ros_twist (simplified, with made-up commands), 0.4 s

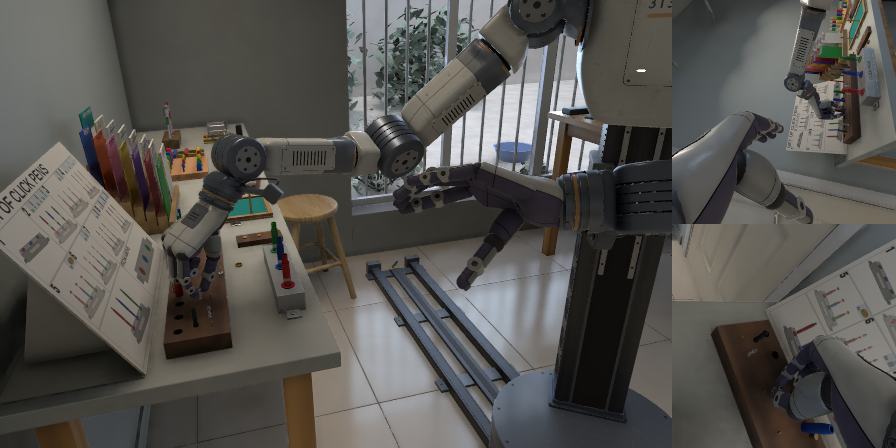R 517 -687 51, -4 -11 -99, 94 -33 0, 0, tips 15 37 124, 16 56 125, 6 44 74, -10 40 66, -21 39 59. L 563 -299 208, 48 -71 -52, 51 71 -49, 96, tips 15 12 123, 21 -106 124, 4 -106 125, -13 -107 122, -28 -104 102. Base. Camera 1085 -207 453, -85 -35 -39, -36 93 -4

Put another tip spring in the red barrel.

right_twist: {linear: {x: -0.030, y: 0.050, z: 0.104}, angular: {x: 0.00, y: 0.00, z: 0.09}}
right_gripper: {position: 0.000}
right_thumb: {thumb_x: 0.000, thumb_y: -0.001, thumb_z: 0.003}
right_index: {index_x: -0.002, index_y: 0.001, index_z: 0.002}
right_middle: {middle_x: 0.000, middle_y: 0.000, middle_z: -0.005}
right_ring: {ring_x: 0.000, ring_y: 0.000, ring_z: -0.005}
right_little: {little_x: 0.001, little_y: 0.000, little_z: -0.007}
left_twist: {linear: {x: 0.000, y: 0.000, z: 0.000}, angular: {x: 0.00, y: 0.00, z: 0.00}}
left_gripper: {position: 0.096}
left_thumb: {thumb_x: 0.000, thumb_y: 0.000, thumb_z: 0.000}
left_index: {index_x: 0.000, index_y: 0.000, index_z: 0.000}
left_middle: {middle_x: 0.000, middle_y: 0.000, middle_z: 0.000}
left_ring: {ring_x: 0.000, ring_y: 0.000, ring_z: 0.000}
left_little: {little_x: 0.000, little_y: 0.000, little_z: 0.000}
cmd_vel: {linear: {x: 0.000, y: 0.000}, angular: {z: 0.000}}
